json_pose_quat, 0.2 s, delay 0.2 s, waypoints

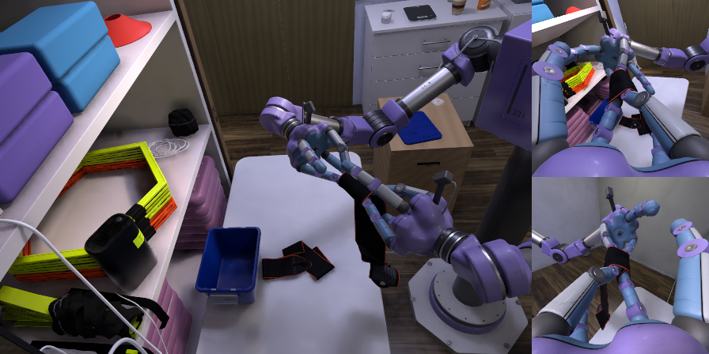R 685 -133 550, 0 99 -14, 76 -9 -64, 0, tips 0 -11 182, 116 0 177, 0 7 182, -115 0 177. L 681 -57 550, 0 -99 -16, -91 -7 41, 0, tips 0 10 182, 116 0 177, 1 -9 183, -116 0 177. Camera 1078 303 1140, -30 -66 -69, -83 54 -15
{"right": {"position": [0.685, -0.133, 0.550], "rotation": [0.597, -0.685, -0.314, -0.275], "gripper": 0.000, "thumb": [0.000, -0.011, 0.182], "index": [0.116, 0.000, 0.177], "middle": [0.000, 0.007, 0.182], "ring": [-0.115, 0.000, 0.177]}, "left": {"position": [0.681, -0.057, 0.550], "rotation": [0.546, 0.641, -0.410, 0.352], "gripper": 0.000, "thumb": [0.000, 0.010, 0.182], "index": [0.116, 0.000, 0.177], "middle": [0.001, -0.009, 0.183], "ring": [-0.116, 0.000, 0.177]}}

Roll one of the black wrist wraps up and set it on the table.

{"right": {"position": [0.685, -0.133, 0.551], "thumb": [0.000, 0.004, 0.174], "index": [0.115, 0.000, 0.177], "middle": [0.000, -0.011, 0.173], "ring": [-0.116, 0.000, 0.176]}, "left": {"position": [0.680, -0.057, 0.550], "thumb": [0.000, -0.004, 0.175], "middle": [0.000, 0.009, 0.174]}}
